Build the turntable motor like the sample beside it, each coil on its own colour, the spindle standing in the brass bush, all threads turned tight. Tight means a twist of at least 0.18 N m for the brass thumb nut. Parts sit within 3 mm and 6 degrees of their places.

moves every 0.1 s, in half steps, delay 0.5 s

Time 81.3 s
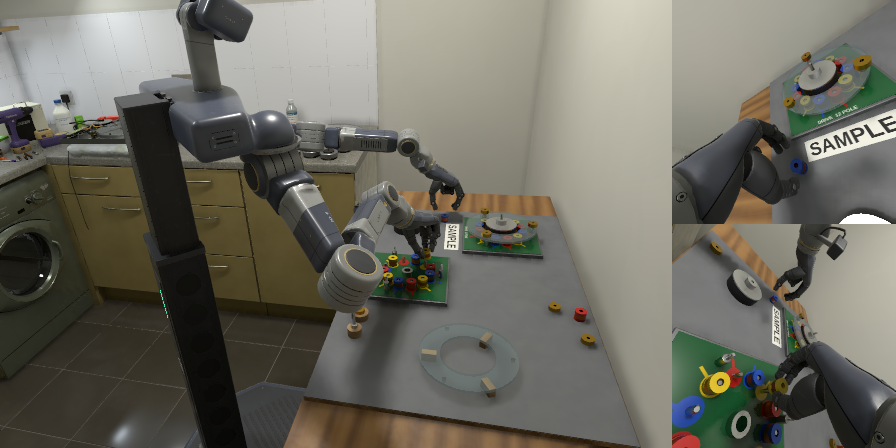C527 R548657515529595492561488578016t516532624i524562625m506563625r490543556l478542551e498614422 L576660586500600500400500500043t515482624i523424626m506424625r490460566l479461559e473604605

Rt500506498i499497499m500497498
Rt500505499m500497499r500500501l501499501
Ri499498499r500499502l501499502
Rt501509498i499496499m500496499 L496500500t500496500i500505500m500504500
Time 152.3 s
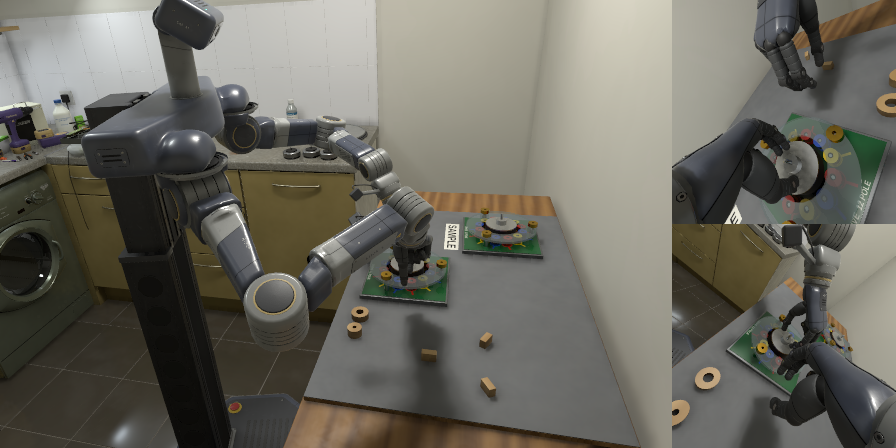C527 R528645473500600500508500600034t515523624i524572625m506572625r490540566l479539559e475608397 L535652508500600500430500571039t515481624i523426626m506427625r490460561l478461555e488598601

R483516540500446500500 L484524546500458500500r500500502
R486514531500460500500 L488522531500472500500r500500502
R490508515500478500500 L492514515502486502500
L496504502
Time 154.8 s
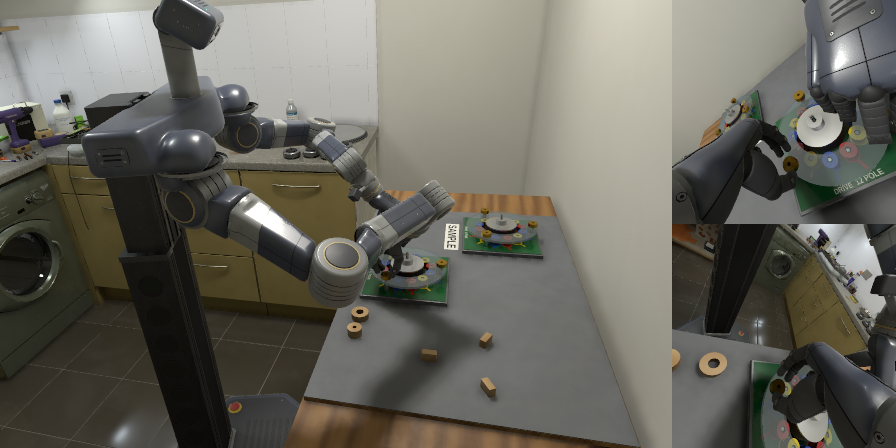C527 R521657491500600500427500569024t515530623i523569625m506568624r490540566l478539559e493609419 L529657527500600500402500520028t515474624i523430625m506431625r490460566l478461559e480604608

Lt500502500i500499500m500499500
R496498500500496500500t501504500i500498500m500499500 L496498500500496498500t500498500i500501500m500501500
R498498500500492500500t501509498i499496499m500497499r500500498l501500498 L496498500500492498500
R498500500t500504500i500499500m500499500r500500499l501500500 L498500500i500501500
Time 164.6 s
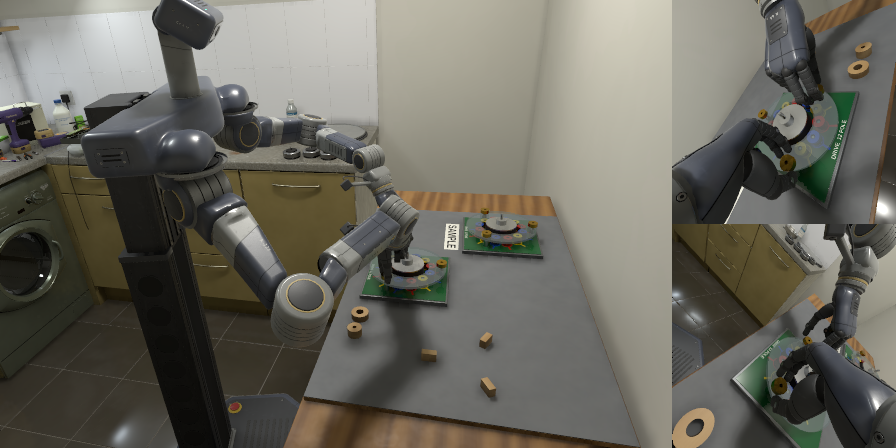C527 R521658491500600500483500599028t515525624i523568625m506568625r490539564l479539557e483614407 L529658527499600500429500570027t515474624i524432625m506432625r490459562l479461556e471610613

hold
L498500500500500500500
R498500500500502500500t500504500i500495500m500495500 L498500500500502500500t500496500i500504500m501504500
R498500500500504500500 L498500500500504500500
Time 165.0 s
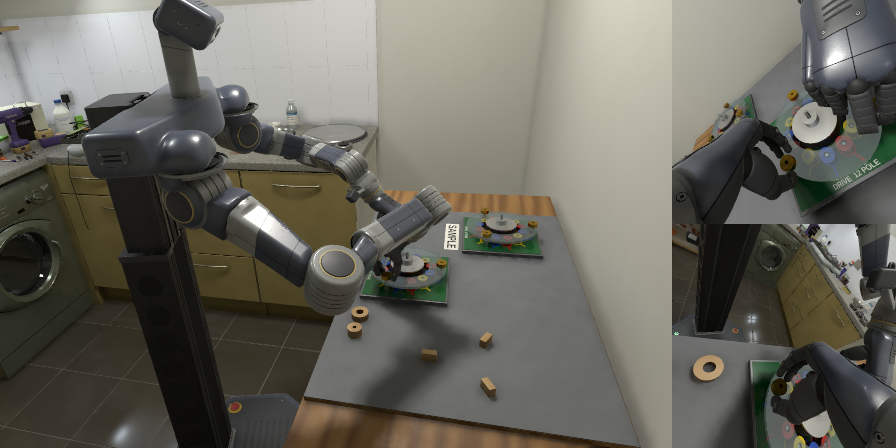C527 R521658491500600500428500569028t515525624i523568625m506568625r490540565l478538559e493610419 L530658527500600499402500520027t515474624i524432625m506432625r490459565l479461559e474618606

R498498500500506500500i500495500m500495500 L498500500500506500500i500505500
R498498500500508500500t500503500 L498500500500508500500t500499500i499500500m500499500
R498500500500510500500t501506499i500496499m500497499r500500499l501500499 L498500500500510500500t501493498i499502499m499502499r500500499l500499499
R498500500500514500500t502515496i499493498m500493497r500500497l501500497e495496489 L498500500500514500500t501487496i499505498m499505498r500500497l501500497
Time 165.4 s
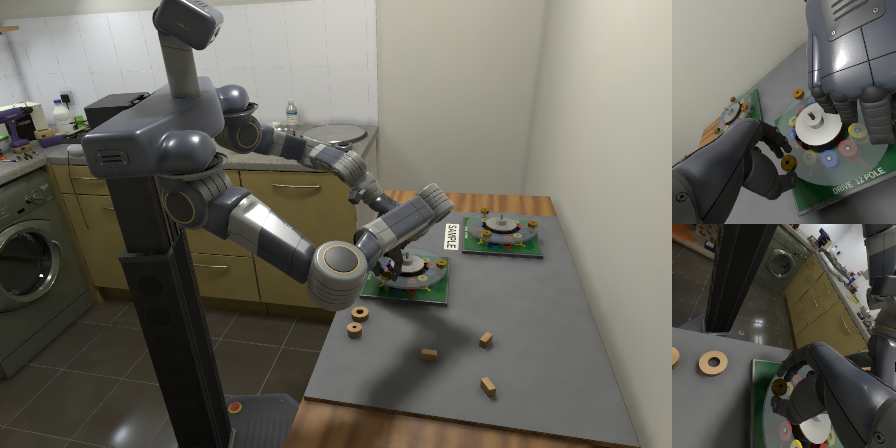C527 R521657491500600500427500569028t515525624i523568625m506568625r490540566l478539560e493610419 L530657527500600500402500519027t515474624i524432625m506432625r490459566l479461560e475618606

R500500500500536498500t503522492i498489496m499490495 L498500500500534500500t501486496i499507498m500506498
R500498500500572498500t502520493r500500497 L498500500500564502500t501486496i499508498m500506498r500500497l501499497
R498498500500592500500t501517495i499490497m499490497r500500497l500500498 L498500500500580502500t501485496i499508498r500500497l501500497
R498498500500594500500t501519494i499489497m500490497l501500498e444518447 L498500500500582500500t501484495i499509498m500506498l500500498e501452522
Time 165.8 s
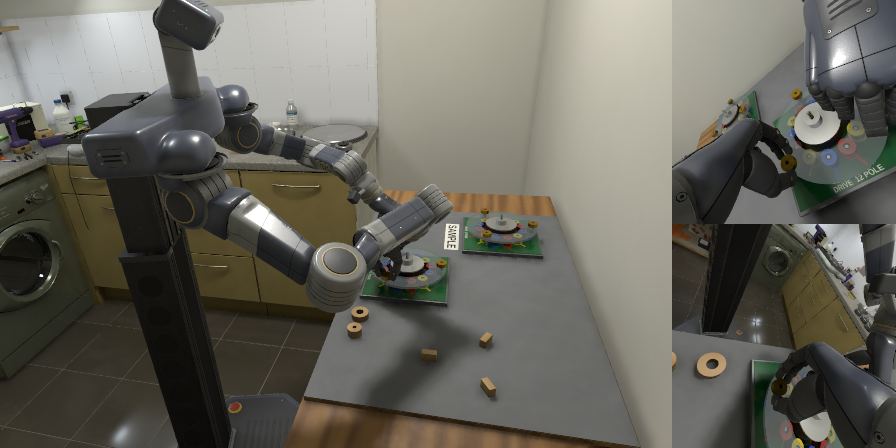C527 R521657491500600500431500572020t515528624i524563626m506564626r490540566l478539560e492611418 L530658527500600500403500524021t515472624i523435625m507435625r490459566l479461560e474617607

R500498500500590498500t501513497i499492498m500492498r500500497l501501498 L498500500500580500500t501481494i499510497m500508497r500500497l500500498
R500500500502588498500t501512497i498494498m500493497r500500497l500501498e453528472 L498500500498580500500t501480493l500500498
R500500500502590500500t501511497m500494497l500500498e457544491 L498498500498580500500i499512496m500509497r500499497l500499498
R500498498500592500500t501511497i499495499r500501497l500500498 L498498500498582500500l500499498
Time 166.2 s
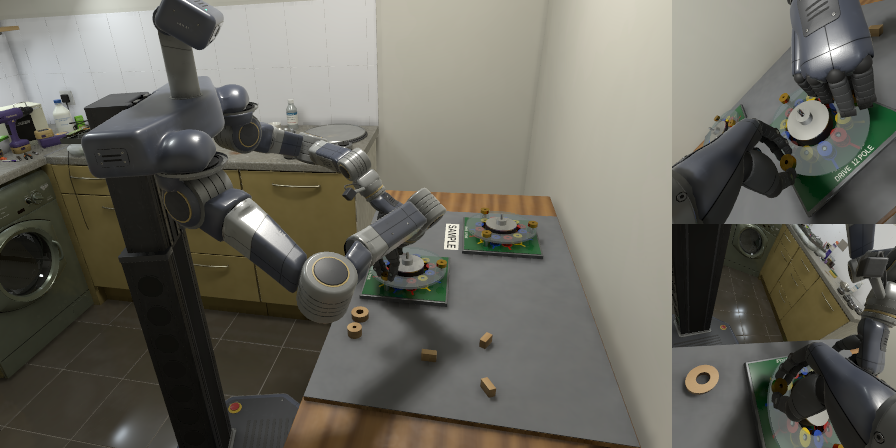C527 R521658491500600499464501593017t515531624i523562625m506563625r490540563l479539557e483615408 L529658527499600500417499556018t516470624i523436625m506437624r490459562l479460556e471611612

R500498498500592500500l500501498 L498500498500582500500t500481494i498511497e543500459
R500500500500596500500t502512497i499494498 L496500498500586500500r499499498l500499499
R500500500500602500500 L496500500500590500500t501480493l500499499
R500498498500604498500t502511497i499495498m499494498r499501499l500501499 L496500500500590500500t501481494e558480433
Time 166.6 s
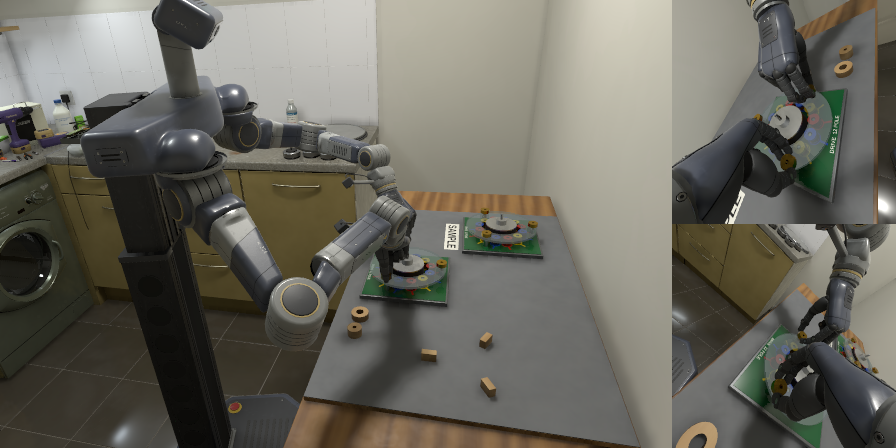C527 R521658492501600500531500595018t515530624i524562625m506563625r490540559l479540554e473620402 L530658528499600500464499593017t516469624i524436625m506437624r490460559l479460553e475607611

R500498498498602498500e545526582 L496500500500590500500i498509497m499508497r500499499e559468429
R500498498498572500500t502513496i499494498r500502499 L496498500500564500500t501482494m499507497
R498498498498532500500t502514496m500494498 L496498500500526500500t501483494e517486476
R498498498 Lt501483495r500499500
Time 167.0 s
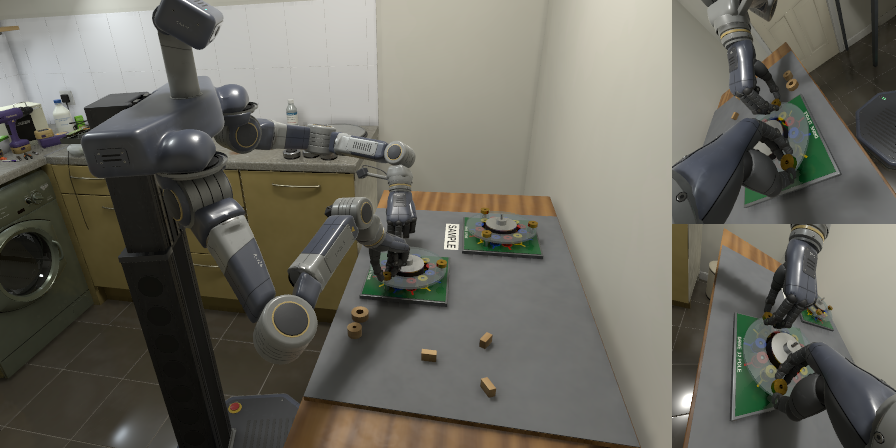C527 R521658492500600500586500551018t515529624i524562625m507563625r490541557l478541552e472629409 L530658527499600500527500596017t515469624i524437625m506437624r490458557l478459552e485606601

L496500498500500498500t501482494i499509497
Rt501511497i499496499m500495498 Lt501481494
Rt501508498i499497499m500496498 L498498500t501483495m500506498
R498498498500496500500t501504499i500498499m500498499 L498498500500496500500t500492498i500504499m500503499
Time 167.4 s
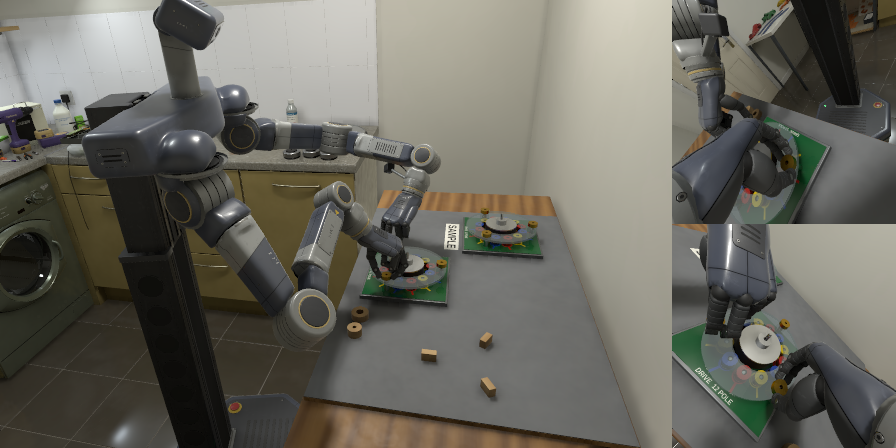C527 R521658492500600500600500493018t515529624i524561625m506563625r490542556l478542551e477634422 L530658527499600500573501569017t515470624i523437625m506438624r490458556l478459551e493601590

R498498498500490500500t500499500i500500499m500501500 L498500498500490500500t500501500i499500500m500499500
R500498500500460500500t500499500i500501500m500502500e489484458 L498500500500464500500t500502500i500498500m500498500
R498498500500422500500t499498500i500503500m500503500 L498500500500430498500t500503500i499497500m500497500
R496500498500402500500t499498500i500504501m500504500e468462418 L496500500500412498500i500497500m500497500e447514568
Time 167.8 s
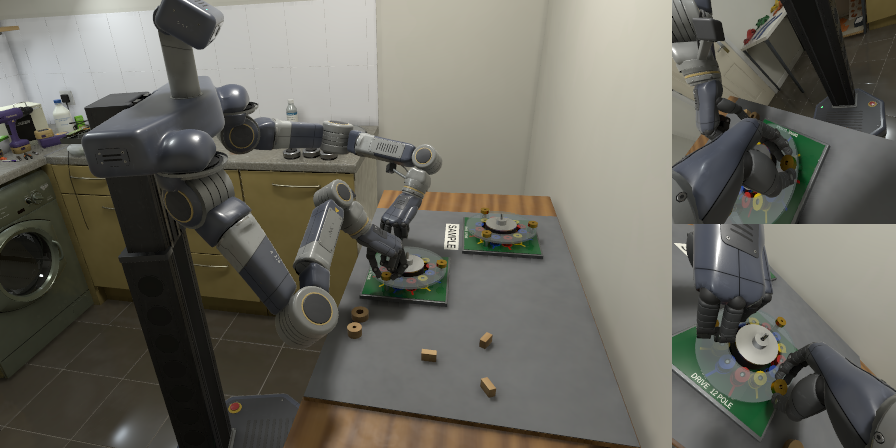C527 R521658492500600500600500491018t515529624i524562625m507563625r490543556l478542551e478633422 L530658527500600500573500568017t515470624i523437625m505438624r490457556l478459551e493601590

R496500500500396500500i500503500 L498498500500410500500
R498498500500400500500t500499500 L498498502500412500500r500501502l500501501
R498498500502404500500i500502500r500498502l500499502 L498498500500416500500t500501500i500499500m500499500r500500504l501503503e456492547
R500498500502408500500r500499504l500499503 L498498500500418500500m501498500r500501504l501502505
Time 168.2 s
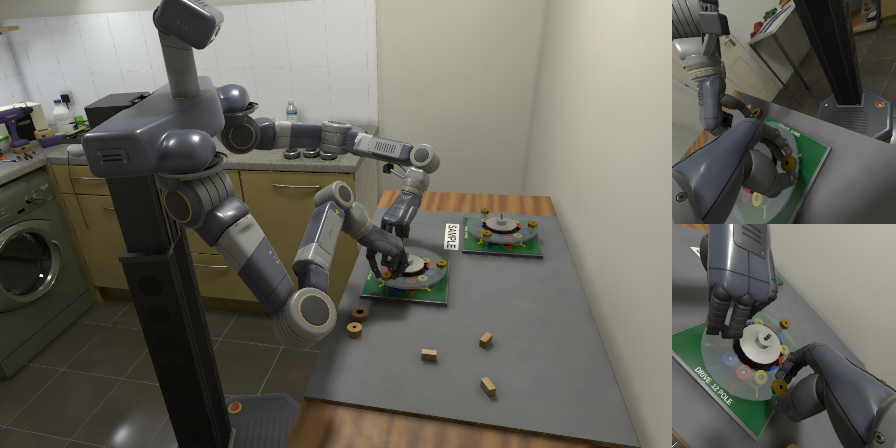C527 R521658492500600499599500514022t516526624i524563625m507564625r490543556l478542551e475630413 L530658527500600500558500582021t514472624i523435625m505436625r490457556l478459551e488604597

R500498500502410500500r500497505l501498506 L498498500500420500500m501498501r500503504l500501503
R500498502502410502500r500499506l500499504 L496498500498422500500i501499500r500503504l500500502e474524511
R498498500502408500500l500500503 L496500498498420500500r500501505l500499503e469584488
R498498500502404500500r500500504l500500502 L500500500500416500500e472612464
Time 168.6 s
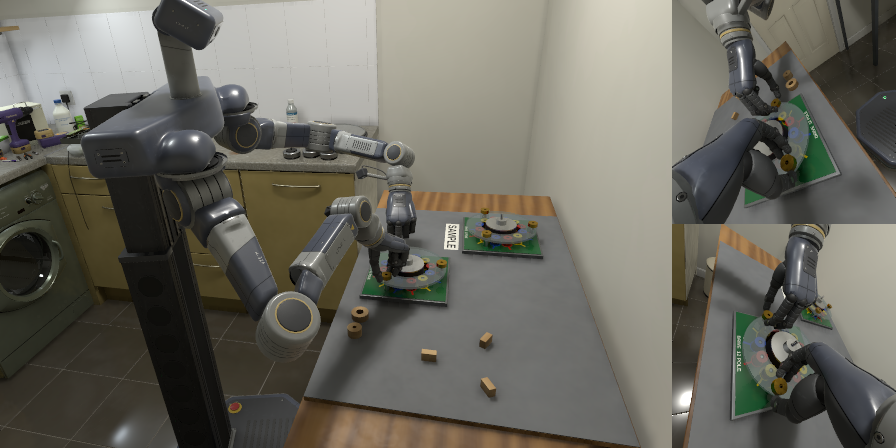C527 R521658491500600498569501572027t515525624i524566625m507568625r490543556l478542551e472622403 L530658527500600501502499600025t515474624i523433625m505434625r490457556l478459551e479605608

R498498500500400500500 L502498502502410500500r500500502l500500503
R498498502500398500500r500500502 L500500502502408500500r500500501
R498498502500428500500l500500501 L500498500500434498500
R498498500500470500500 L498500500502470498500l501500501
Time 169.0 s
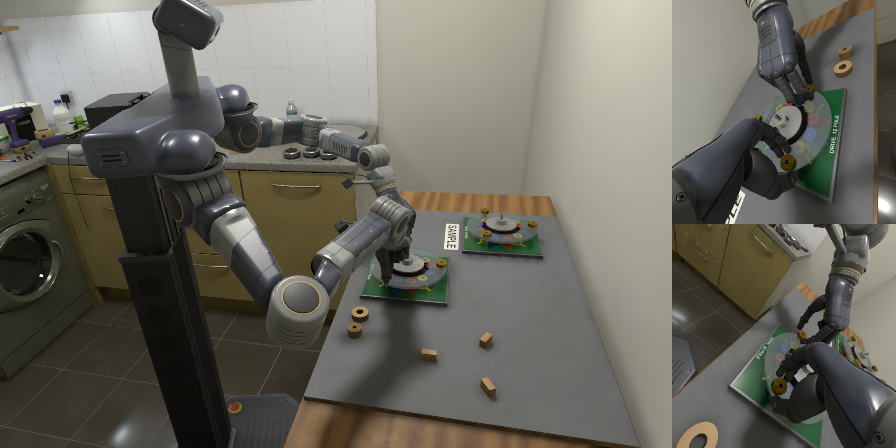C527 R521658491500600499499501600028t515525624i524568625m507568625r490540562l478540556e481614405 L529658527499600500439499579027t515474624i524432625m506432625r490460562l478461556e471610613

Rl501499502
L496500500
hold
hold
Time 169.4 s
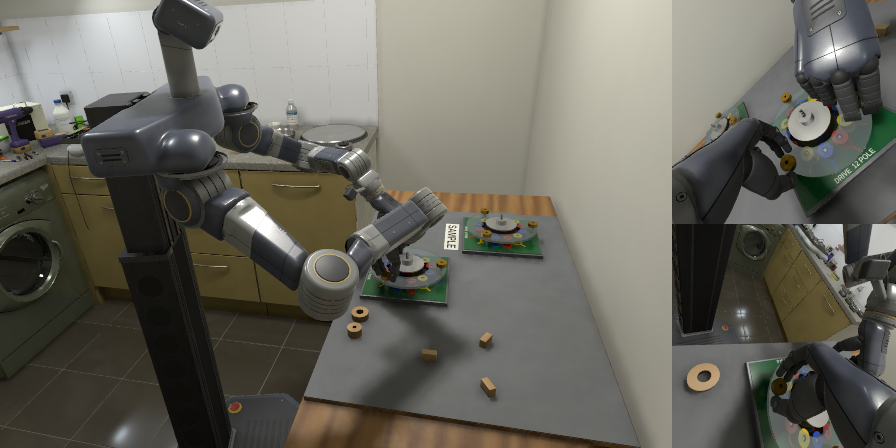C527 R521657492500600500432500573028t515525624i524568625m507568625r490540565l478540558e493609418 L529658527500600499403500526028t515474624i524432625m506432626r490460566l478461559e471623604

hold
R500502500 L500500502
hold
hold
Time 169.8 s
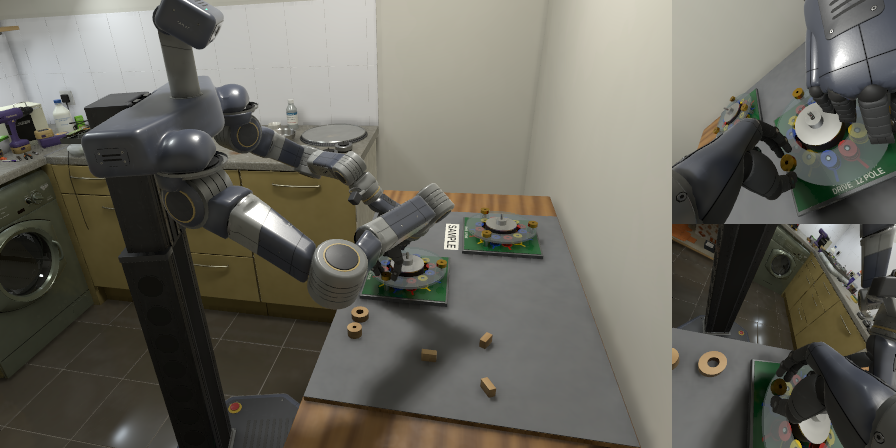C527 R521657491500600500427500569028t515525624i524568625m507568625r490540566l479539560e493609419 L529658527500600500402500519028t515474624i524432625m506432626r490460566l479461560e472624603

R496498500500502500500t500502500i500498500m499498500 L496500500500504500500t500499500i500502500m500502500
R496498500500506500500t500505500i500495500m499495500 L498500500500506500500t500496500i500505500m500506500
R498500500500506500500 L498498498500506500500
R498500500500508500500t500501500i500499500m500499500 L498498498498508500500t500496500i500504500
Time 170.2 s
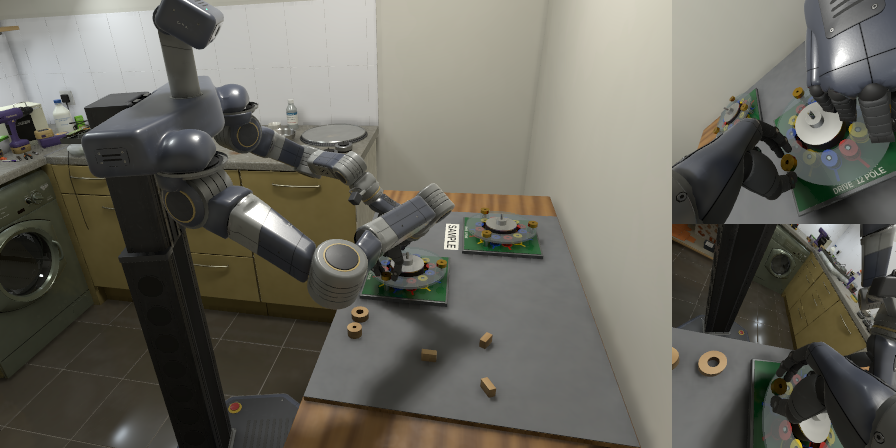C527 R521658492500600500428500569028t515525624i524568625m507568625r491540566l479539560e493609419 L530658528500600500402500519028t515474624i524432625m506432626r490460566l479461560e472624603

R498498500500512498500t501507498i499497499m500498499l500500499 L498498500498512500500t501497499i499502499m500502499
R498498500500522498500t501515496i499493498m500494497r500500497l500500497 L498500500500520500500t502489497i499505498m500505497r500500498l500500498
R498500500500554500500t502522492i498489496m500490495e471512460 L496500500500548500500t502481494i498509497m499509496r500500497
R498500500500584500500t502521493m500490496l501500497 L496500500500578502500i499508498l501500497
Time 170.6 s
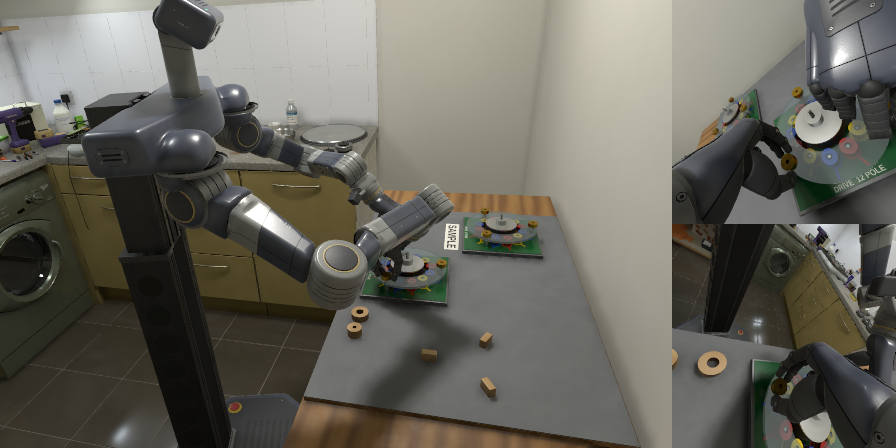C527 R521658491500600500429500571022t515528624i524565625m506565625r491540566l479539560e492610418 L530658528500600501402500522022t515472624i524435625m506435626r490460566l479461560e472623604

R498498500502596500500t502518494i498491497r500500497l501501497e441522438 L496498500500588500500t500487496i499506498m500506497r500500497
R498498500502598498500 L498498500500586500500t500485495i499508498m500508497r500500497l501500497
R498498500500596500500r499500497l500500498e448522464 L498498500498584500500t500482494i499510497m500509496
R498498500500594500500t503521493i498490497m499490496r499500497l500500498e454538484 L498498500498584500500m500510496r500500497l500500498
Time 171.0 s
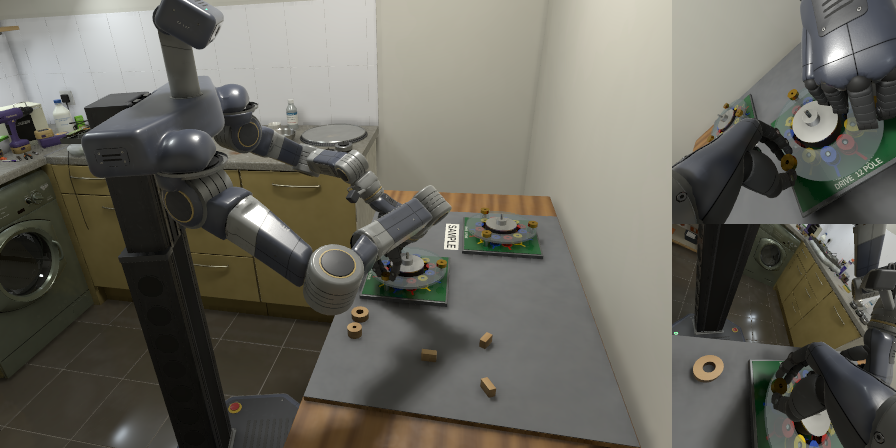C527 R521658491500600499441501581018t515530624i524563625m506564625r491540564l479539558e489611413 L530658527500600500407500536018t516471624i524437625m506437625r490460565l479461559e469621607

R500498500500594500500l500500498 L496498500498584500500t501482494i498510497l500500498
R500498500502594500500r500501497l500501498 L496498500498584500500r500499497l500500498
R500498500500596498500l500501498 L496498500500586500500
R500498500500600500500 L496498500500588500500l500499498
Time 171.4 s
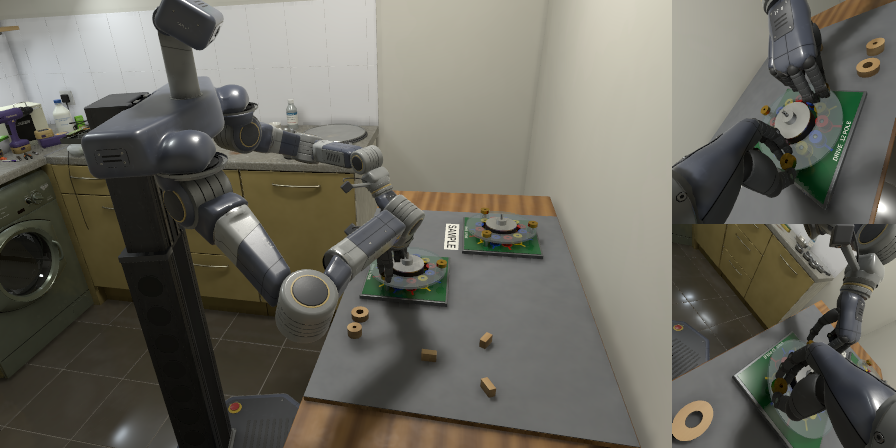C527 R521658491501600499509500600017t515531624i524563625m506564625r491540561l479540555e476616402 L530658528499600501447499585017t516469624i524436625m506437625r490460561l479461555e471613611

R502498500500604500500 L496498500500590500500r499499499e562472437
R500498500498606500500t502520493m500491497r500502499l500501499e546528584 L496498500500590498500
R500498500498582498500 L496498500498570500500
R500498500498538498500t502519494i499492498m500492497e524500535 L496496502500534500500r500499499l500499499
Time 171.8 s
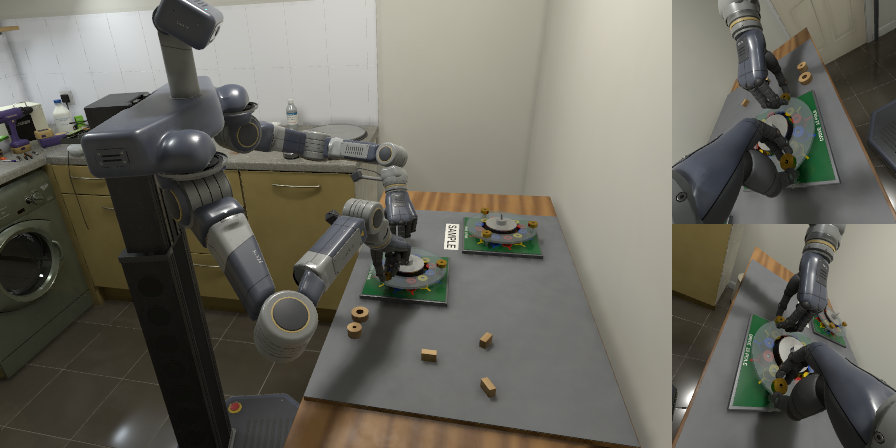C527 R521658491500600500572500569017t515531624i523563625m506563625r490540558l479540552e471625404 L530658528499600500507500600017t515469624i524437625m506437625r491460558l479461553e480612603

R500498498498510500500
Rt504518494i499493498
Rt504516495i499494498m500493497 L496498502500500500500t501482494i499508497m500509496r500499499
Rt504515495
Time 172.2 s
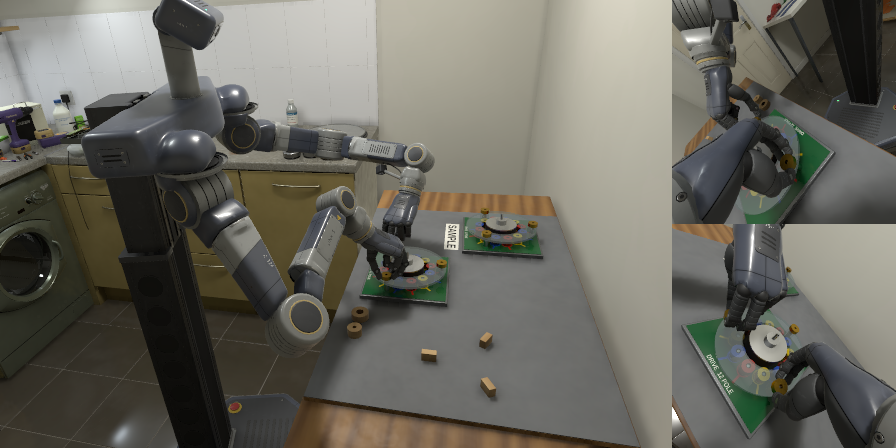C527 R521658492500600501600500501017t514531624i523562625m506563625r490542556l478541551e477633420 L530658527500600500567500574017t515469624i524437625m506438625r490459557l479460552e492606590

Rt503514496i499495498m500494498
R500498498498498500500t501507498i500497499m500497499 L496496500500496500500t501491497i499504499m500504498
R500498498498492500500t499500500i500500501m500500501 L496496500500492500500t501500500i499500500m499500500
R500498498498468500500t500499500i500502500m500502500 L496498502500470498500t501501500i500498500m500498500
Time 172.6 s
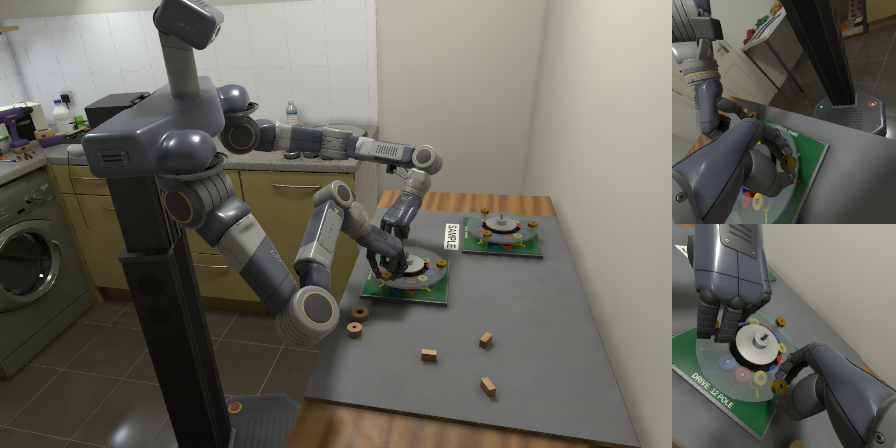C527 R521658492500600501600500491017t514530624i524562625m506563625r490543556l478542551e478632421 L530658527500600500573500568017t514469624i524438625m506437625r490458556l478459551e493606589

R500500500498428502500t500498500i500503500m500503500 L498498502502436498500t501502500i500497500m500497500e462518552
R498500498498402502500t500498499i500504499m500504499 L498498500500414500500t501502500i500497500m500497500
R498500496500396500500i500503500m500503500e475450422 L498500500500408500500e442524562
R498500498500400500500t500499500i500502500r500499502l500499501 L498500500500410500500m500499500
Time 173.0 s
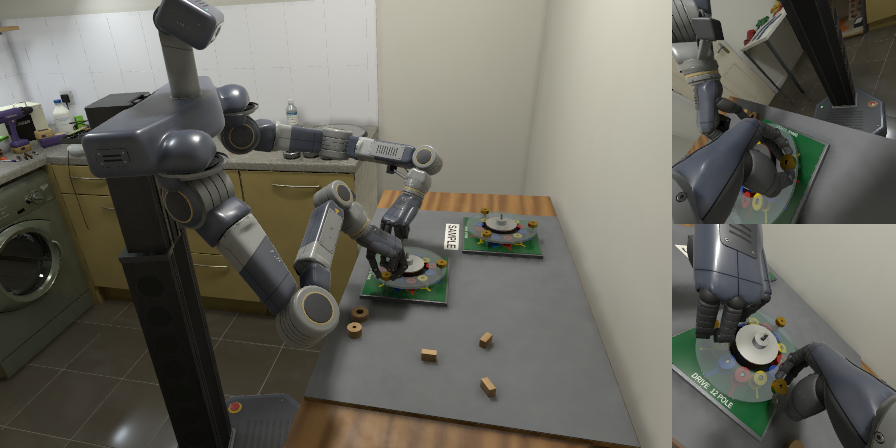C527 R521658492501600501600499493019t514529624i524562625m506563625r490543556l478542551e478632420 L530658527499600500572501569018t513470624i524438625m506437625r490457556l478459551e492606590

R498500498500404500500i500502500r500499504l500498504 L500498500500416500500t500501500i500499500m500499500r500502502l500501501
R500500500502406500500l500499503 L498498500500418500500r500501504l500501503e457506535
R502498500502406500500t501500500m501501500r500499506l501499505 L498498500500418500500t501501500i500499500r500503505l501502506e461514525
R500496500500406500500 L496500500498418500500m501499500r500501506l500500504e465532508
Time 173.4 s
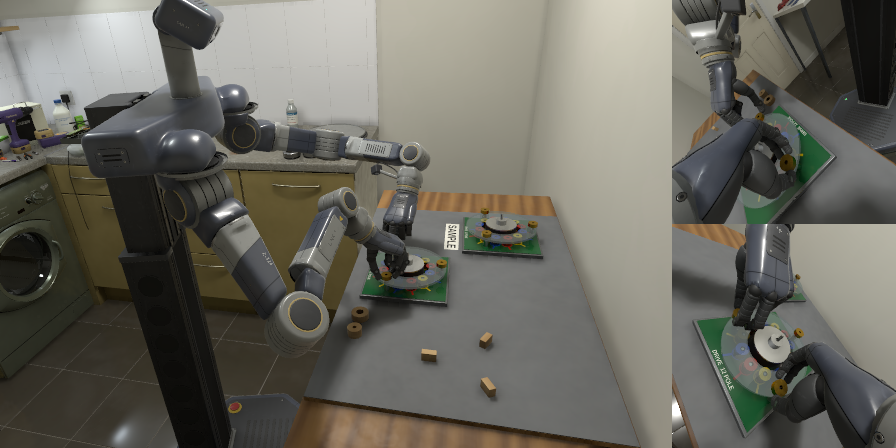C527 R521658492500600499588500547025t514526624i524566625m506566625r490543556l478542551e472625405 L530658527500600500530500595024t514473624i524434625m506434625r490457556l478459551e482611603

R498498500500406502500r500499505l500500503 L498500500500416500500i500499500l500500502
R498498500502404500500r500500502l500500502 L498498500500416500500r500499503l500500502
R498498500502402500500r500500502l500500502 L498498500500412500500r500500502
R500500500500398500500 L500500500502408500500r500500502
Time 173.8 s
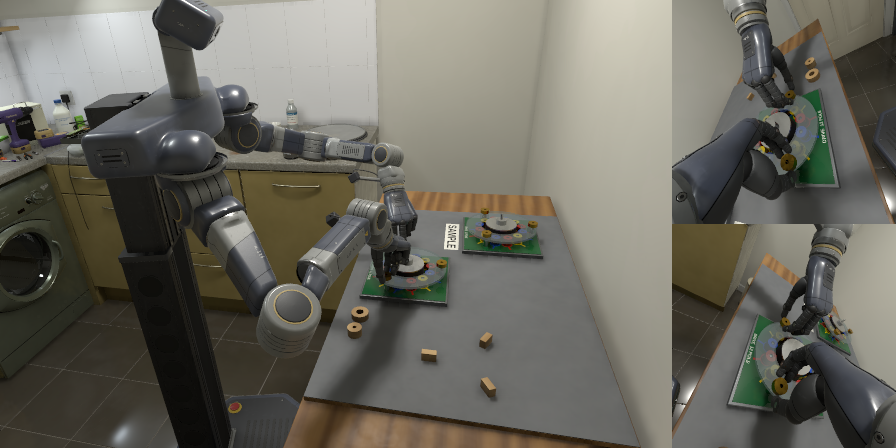C527 R521658491500600499543501590027t514525624i524568625m506567625r490541559l478540554e474617400 L530658528500600501474499597025t514474624i524433625m506433625r490459557l478459552e474613609

R500498500500422500500 L500498500500430498500r500500502l500500502
R498498500500466500500l500499501 L500498502500468498500
hold
Ll501500501
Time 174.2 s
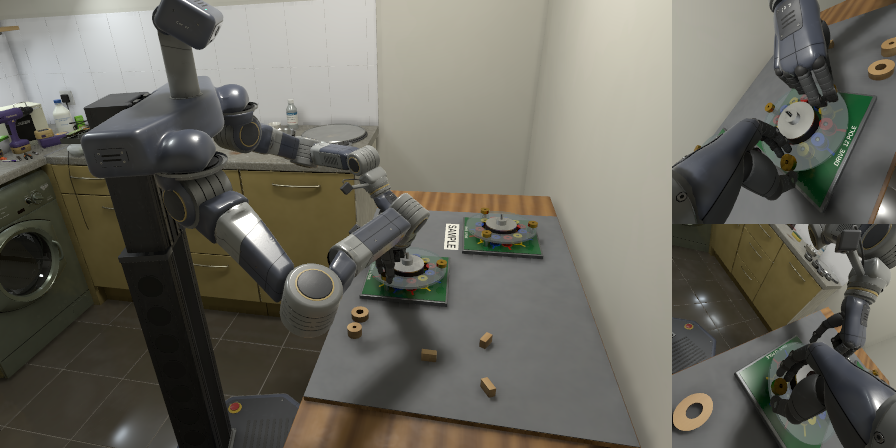C527 R521658491500600500464500593028t515525624i524568625m507568625r490540565l478540558e487611411 L529658527499600500417500556027t515474624i524432625m507432625r490460564l478460557e469621608

hold
hold
R500500500500502500500t500504500i500497500m500495500 L498500500500502500500t500497500i500503500m500505500
R498500500500504500500e500494496 L498500500500506500500
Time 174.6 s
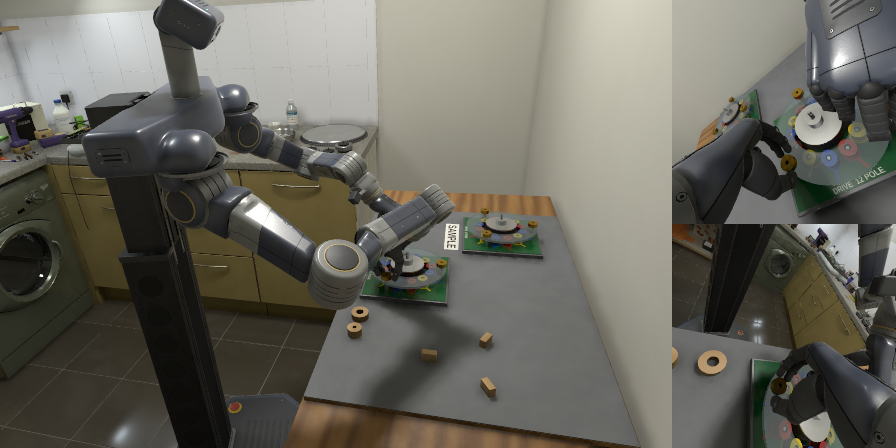C527 R521658492500600500427500569028t515525624i524568625m507568625r490540566l478539559e493609419 L530658527500600499402500519027t515474624i524432625m507432625r490460566l478460559e471625603

R496498500500506498500i500497500m500495500 L498500500500508500500i500503500m500505500
R496498500500508498500t500503500i500497500m499500500 L498498500500508500500t500502500i500503500
R498498500500512500500i499500500m500498499 L498498500500510500500t500494499i499502500m499503499r500500499l500500499
R500498500500522500500t501512497i499496499m500494497r500500498l501501498 L498498500500520500500t501485496i499505498m499507497r500500497l500500497
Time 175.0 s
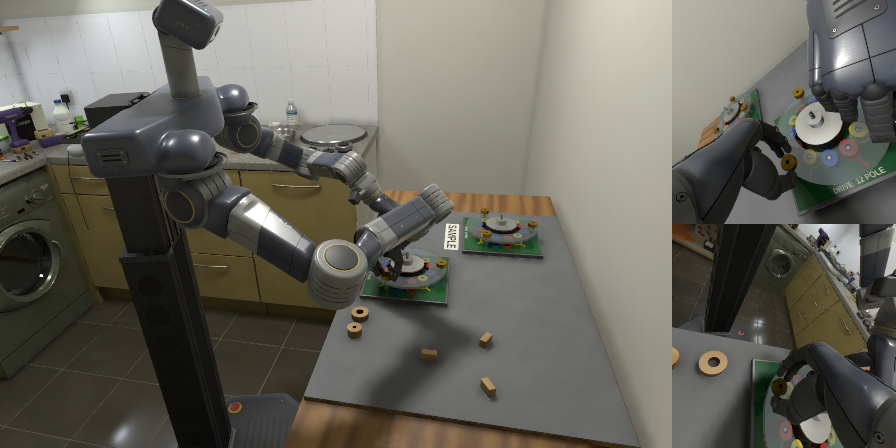C527 R521658491500600500428500569028t515525624i524568625m507568625r490540566l478539560e493609419 L530658527500600500402500519027t515474624i524432625m507432625r490460566l479460559e471625603

R498500500500554500500t502519494i499492498m500489496r500500497 L498500500500550500500t502478493i498508497m499510495
R498500500500586500500t502520493i499490497m499489495l501501497e449522441 L498500500500576502500r500500497
R498498500500598500500t502520493i499490497m499488496r500500497 L498498500500586500500i499509497m500510496r500500497l501499498
R498498500500598500500t501514496i499494498m499492497r500500497l500500498 L498498498500588500500t500481494i499510497l501499498
